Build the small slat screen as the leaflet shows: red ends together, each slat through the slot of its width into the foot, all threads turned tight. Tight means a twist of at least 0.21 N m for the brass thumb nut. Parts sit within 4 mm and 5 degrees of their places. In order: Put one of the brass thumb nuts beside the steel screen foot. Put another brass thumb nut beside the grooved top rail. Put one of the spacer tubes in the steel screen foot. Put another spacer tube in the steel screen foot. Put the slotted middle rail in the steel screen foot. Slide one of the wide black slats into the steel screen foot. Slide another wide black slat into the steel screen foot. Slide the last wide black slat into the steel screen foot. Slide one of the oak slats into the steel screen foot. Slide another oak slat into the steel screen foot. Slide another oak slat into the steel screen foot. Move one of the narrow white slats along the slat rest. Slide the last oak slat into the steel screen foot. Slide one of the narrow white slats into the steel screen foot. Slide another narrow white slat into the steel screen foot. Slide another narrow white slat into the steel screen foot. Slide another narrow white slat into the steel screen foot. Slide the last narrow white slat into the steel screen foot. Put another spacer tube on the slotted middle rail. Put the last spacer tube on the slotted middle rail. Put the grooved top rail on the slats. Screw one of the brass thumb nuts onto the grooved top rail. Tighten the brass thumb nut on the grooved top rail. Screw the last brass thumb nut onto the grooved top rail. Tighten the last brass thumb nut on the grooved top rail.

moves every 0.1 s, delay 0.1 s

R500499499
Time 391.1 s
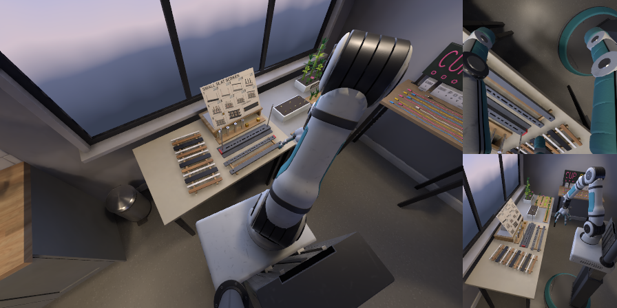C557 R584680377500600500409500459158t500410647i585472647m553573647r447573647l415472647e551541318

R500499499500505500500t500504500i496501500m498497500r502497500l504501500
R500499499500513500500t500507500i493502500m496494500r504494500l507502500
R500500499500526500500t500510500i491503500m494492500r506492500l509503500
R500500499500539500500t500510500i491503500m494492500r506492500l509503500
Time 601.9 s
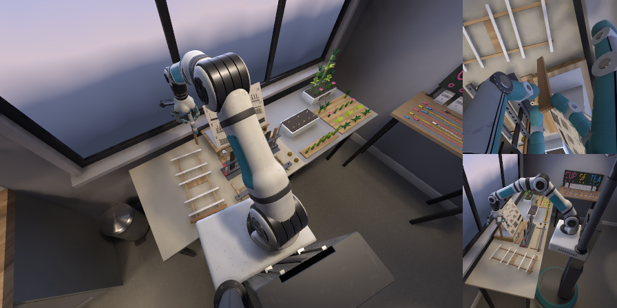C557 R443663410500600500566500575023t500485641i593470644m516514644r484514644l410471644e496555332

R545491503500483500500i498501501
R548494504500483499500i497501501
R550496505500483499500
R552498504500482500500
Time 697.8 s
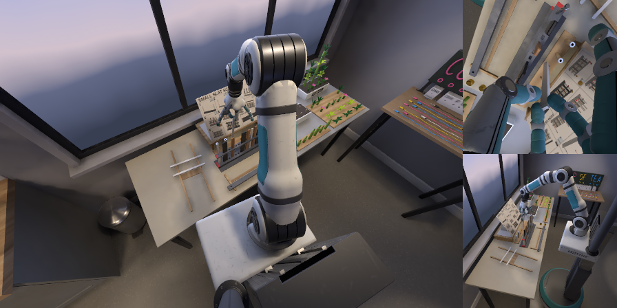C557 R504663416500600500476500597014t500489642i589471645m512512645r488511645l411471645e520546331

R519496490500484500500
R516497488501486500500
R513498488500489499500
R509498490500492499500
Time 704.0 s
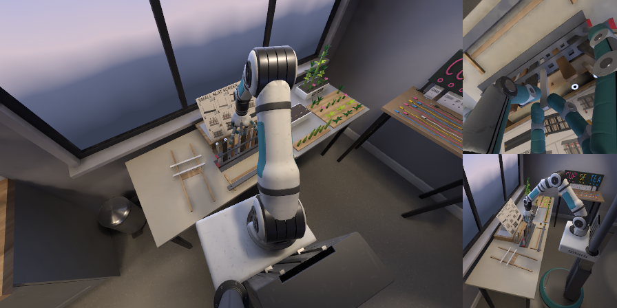C557 R512691413501600496443504582014t500489642i589471645m512512645r488511645l411471645e521557343

Rt500495502i506498497m498502500r502503500l494498497
R501500497t500487503i514495491m502508501r498509501l487495492
R502499497t500482504i517494489m505512502r495513502l478493485
R502499497t500486503i515495489m505511502r494512502
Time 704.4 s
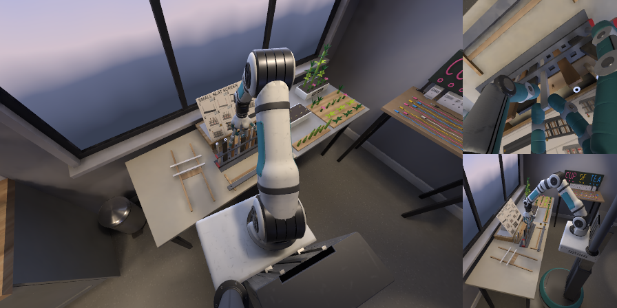C557 R512694413501600497443504582017t500486643i593470644m513513645r487513645l408470644e521558344

Rt500492501i510497492m504507501l489497491
Ri507498494m502503500
Rr499501500
Rl498499498
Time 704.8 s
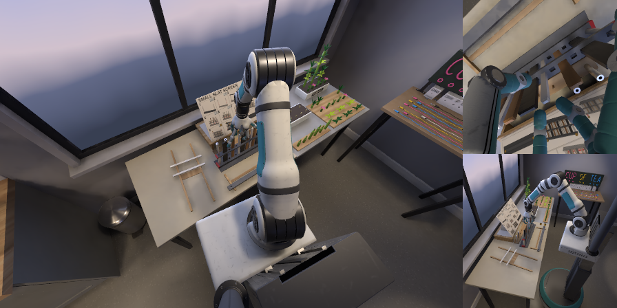C557 R513694412501600497443503582045t500470646i611464631m518525647r482525647l388464630e521558344

Rr500499500
hold
R501498499l500500499
R501494499
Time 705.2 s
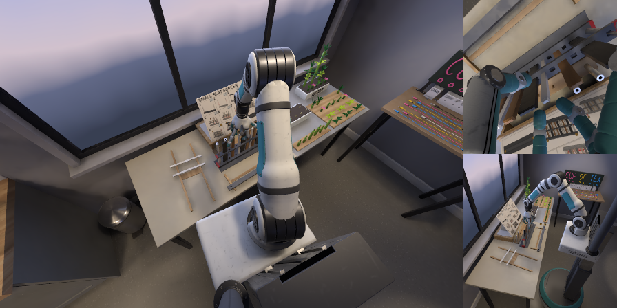C557 R513694412501600497443503582046t500469646i613464629m518525647r482525647l387463629e521558344

R501488499
R501476499500501500500
R497469498500503500500t500501500m499499500r501499500
R481476492500509500500t500502499m499498499r502498499
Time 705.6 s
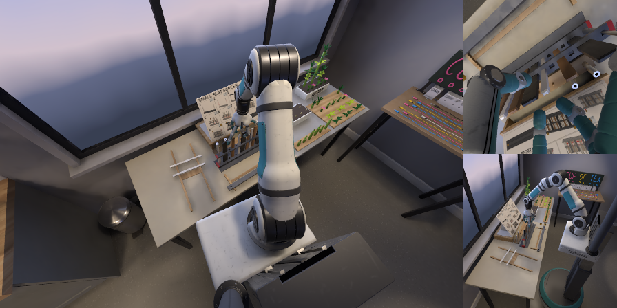C557 R513686412501600497444503583046t500469646i613464629m518525647r482525647l388464629e522555341

R464488486500515500500t500505498i496501503m497496498r503496498l501500502
R455496483500517500500t500499500i500499500m501500500r501500500l500500501
R452498482500518500500t500502500i500500501m499499500r501498500l501500502
R452499481500518500500t500504499i496501503m498497499r503496499l504501504
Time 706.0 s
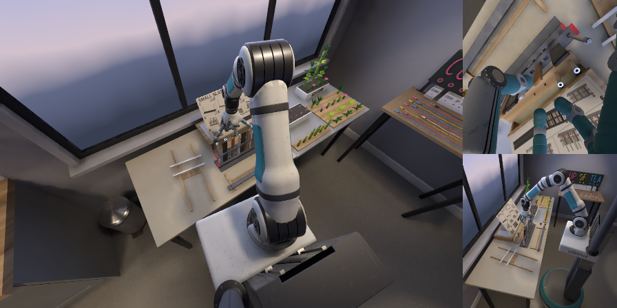C557 R496682406501600497464503593041t500471645i612463630m517523646r484523646l387463629e516551336

R452499480501517500500t500507498i494502505m496495498r504494498l506502505
R452500481501517500500t500498501i502500498m501501501r499501501l499500499
R452500482500518501500i504499496r497504502
R454504482500518501500
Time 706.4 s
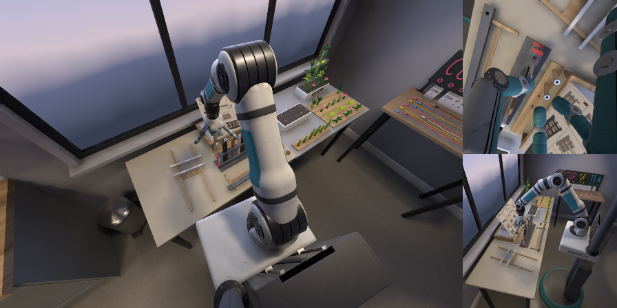C557 R475682398501600498491502600035t500474645i606466635m515521645r485520646l390464632e507550332

R456509482500518500500t500498501i503499497l498499498
R458515483500517500500
R459519485501517501500
R462525485501518501500
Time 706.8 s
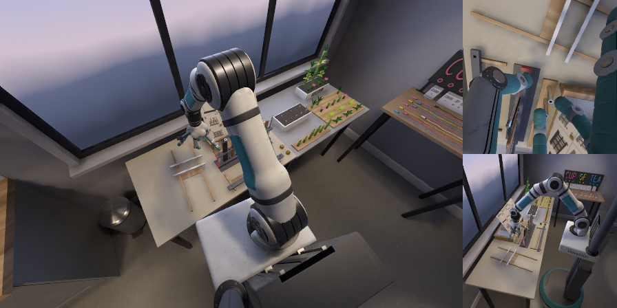C557 R454687391501600498518502598041t500471647i606466636m517523646r483523647l388463629e497553331

R464529485500518501500i505498496
R465532486500517501500
R465533486501517500500
R465534486501518500500i504499497
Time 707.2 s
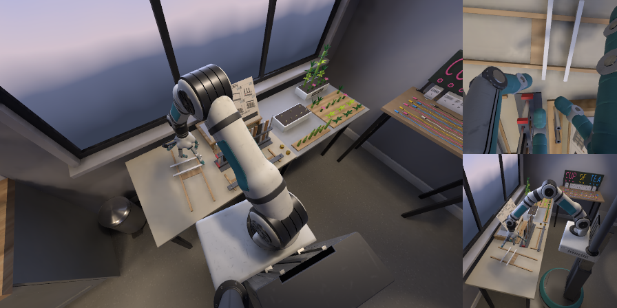C557 R438701384500600498544501590041t500471647i608465633m517523646r483523647l387463629e485562332

R464534486501518501500i504499496
R465533486500517501500
R465533486500517501500
R465534486501517501500
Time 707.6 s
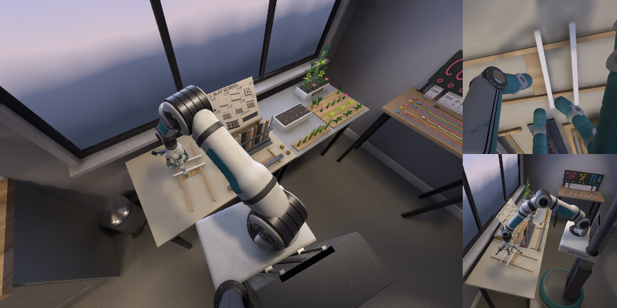C557 R421716378500600499567501575041t500471647i612464630m517523646r483523647l387463629e473576333

R465534486501517500500
R468534487501518500500
R473535489501517501500
R484531493501514501500
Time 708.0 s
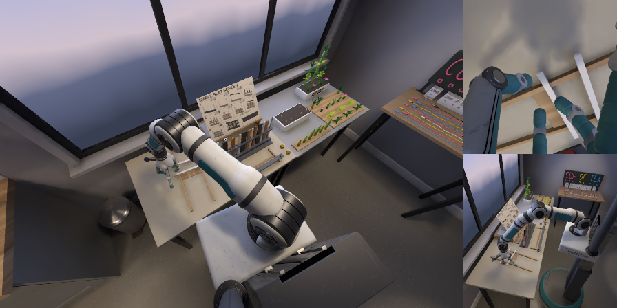C557 R406733372501600500584499554041t500471647i612463629m517523646r483523647l387463629e463593331

R495524497500510501500
R501512500
R502503500
hold
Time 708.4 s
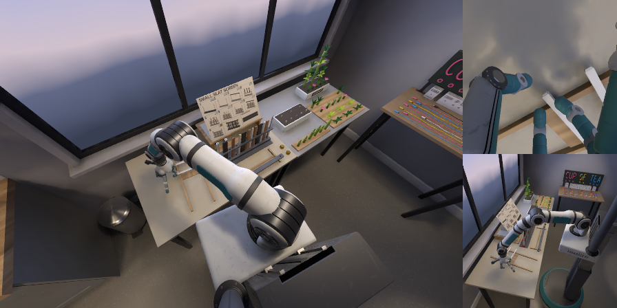C557 R403742371500600500590500543041t500471647i612463629m517523646r483523647l387463629e460604330

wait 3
R501498500
R502498501
hold
hold
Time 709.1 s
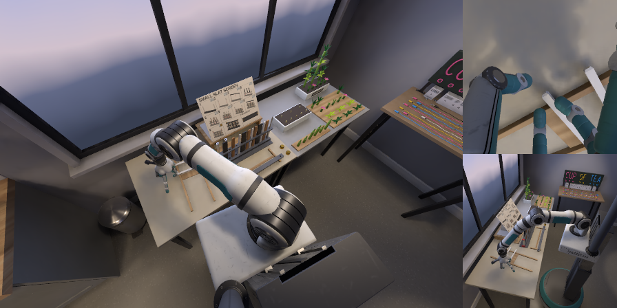C557 R403742371500600500590500544041t500471647i612463629m517523646r483523647l387463629e460604331

hold
R501504498
R502510498
R502513498
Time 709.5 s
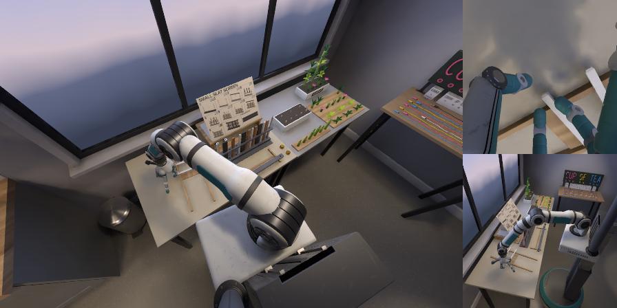C557 R403743371500600500590500544041t500471647i612463629m517523646r483523647l387463629e460605331

R502513499t500502500m499499500r502498500
R501508499t500505500m497496500r504495500
R501503499t500508500m495494500
Rt500505500m497496500r504495499
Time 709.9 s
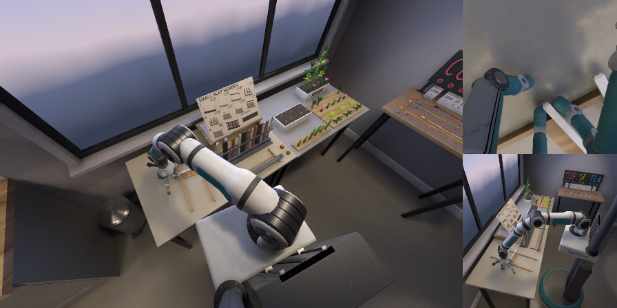C557 R403748371500600500590500544035t500474647i612463629m515521647r485520647l387463629e459609331

R501499500t500505500m497496500r504495500
Rt500501500m500499500r501499500
Rt500502499i498501502m499499499r501499499l502501502
Ri496501504l504501504
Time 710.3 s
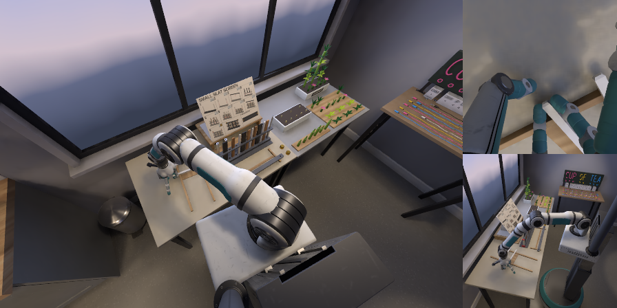C557 R403748371500600500590500544026t500479647i612463629m514517647r488517647l387463629e459610331

Rt500503499i495501504m497498499r502498499l505502505
R501495499i495501504r502498499l504501503
R502490499i497501502l501500501
R503481500i498501502
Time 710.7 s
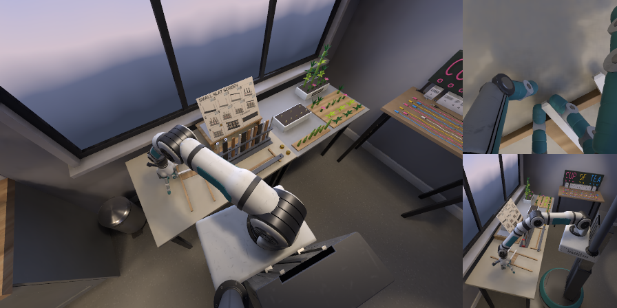C557 R403747371500600500590500544023t500482646i607465634m513516646r487515646l393465635e459609331

R505471501
R509460504
R514454506
R520452509
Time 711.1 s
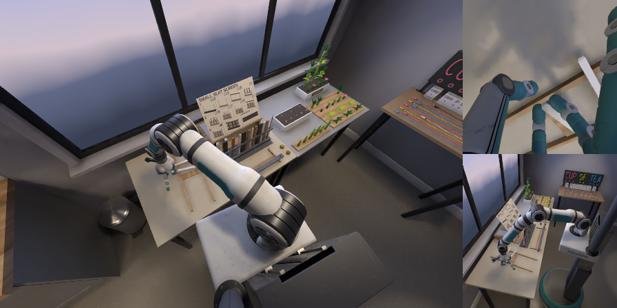C557 R406733372500600500590500544022t500483646i606466635m513516646r487515646l392465633e461598331

R526453511
R532456514
R535460515
R537465517
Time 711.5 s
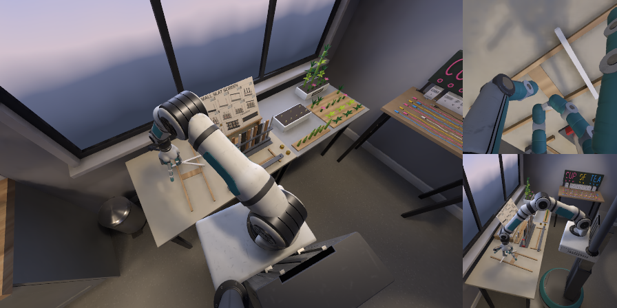C557 R418713378499600500590501544022t500483646i605466636m513516646r487515646l392464633e470579331

R538470518
R538474517
R535476515
R529477513
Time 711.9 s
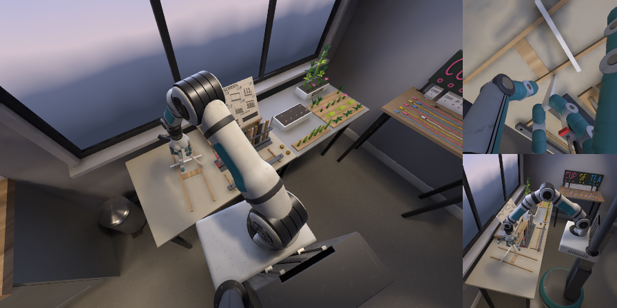C557 R434701386499600500590501544022t500483646i605466636m513516646r487515646l392464633e481566332

R523477510
R516479506
R509482504
R504490501
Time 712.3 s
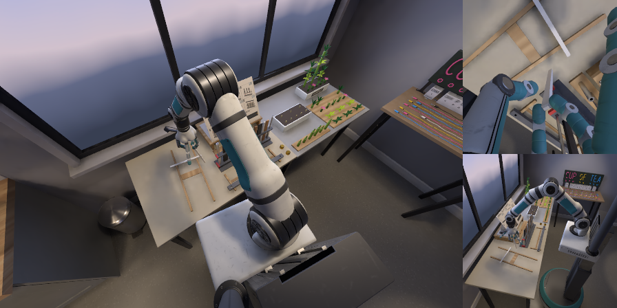C557 R442691390500600500590500544022t500483646i605466636m513516646r487515646l392464633e488559332

hold
hold
hold
R502499499
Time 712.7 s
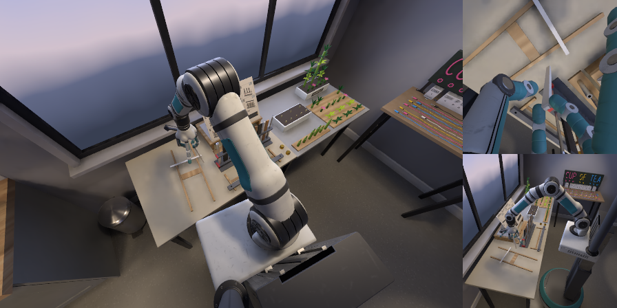C557 R443690390500600500590500544022t500483646i605466636m513516646r487515646l392464633e489558331

hold
hold
hold
R503498500501499500500
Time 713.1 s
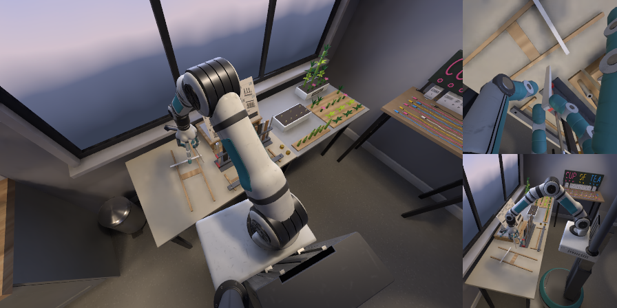C557 R443690390500600500590500544022t500483646i605466636m513516646r487515646l392464633e489558331

R505497501501498500500t500503499m497497498r504497498
R508495503500496500500t500506497i497501502m495495497r506495497l503501502
R512493504500493500500i495502504r506495497l505502504
R517491506500490500500t500504498i494502504m494496497r505496497l506502505
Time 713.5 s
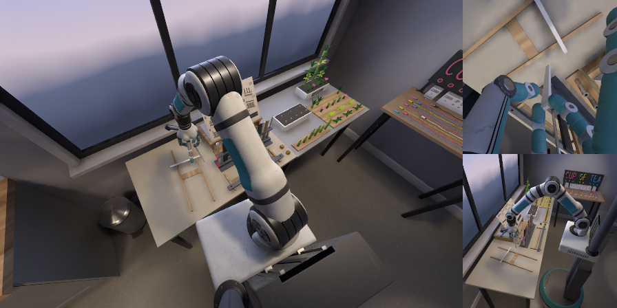C557 R445689391500600500588500548017t500487644i604466637m513513645r488513645l394465635e490557331

R521490507500487500500i494502504l506502504
R524489508500485500500i495502503l506502504
R526487509500483500500i495502503m495498498
R527487510500483500500i495502503l505502503
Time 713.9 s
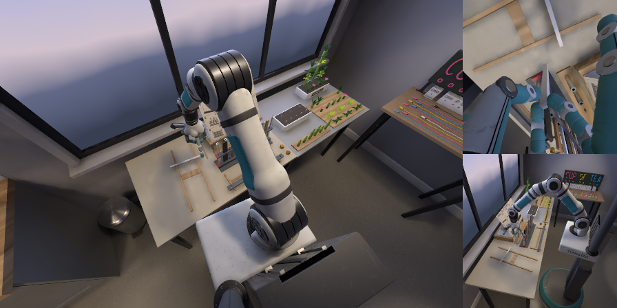C557 R454684395500600501576500565013t500489642i597469641m512511645r488511645l401468640e495554331

R528487510500483500500i496501502l505502503
R528487510500483500500i497501502l505502503
R528486510500483500500i497501501l504501502
R527486509500482500500
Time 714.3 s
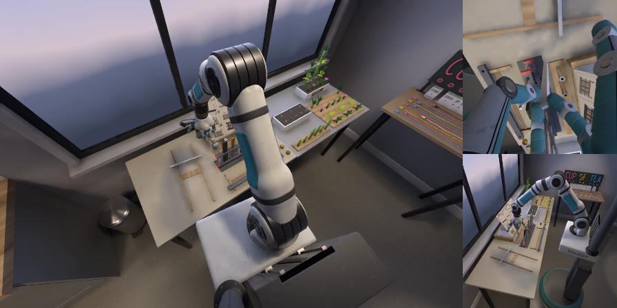C557 R464680399499600500558500581013t500489642i593470644m512511645r488510645l405469643e502551330

R527487509500482499500l502501501
R528487510500483499500i498500501l502501501
R528487510500483500500l502501501
R527487510500483500500
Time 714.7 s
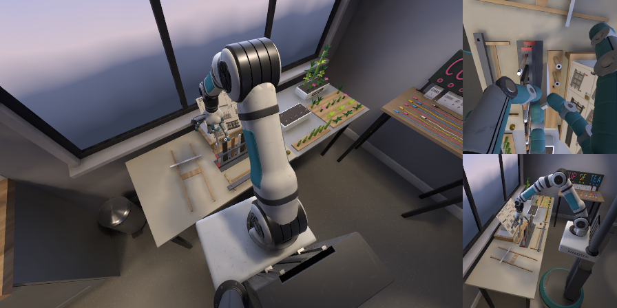C557 R477673404500600500531500595013t500489642i590471645m512511645r488510645l409471644e508548330

R527487510500483500500l502500501
R527487510500483500500
R527487509500482499500l501500500
R527487508500482499500
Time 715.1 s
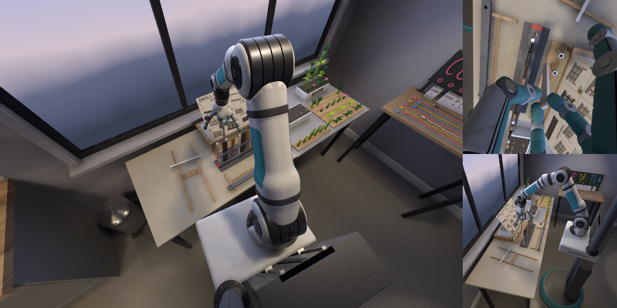C557 R489668409499600500505500600013t500489642i589471645m512511645r488510645l411471645e514546329

R526487507500483500500
R526489504500483500500
R524490501500483500500
R522492496500483500500
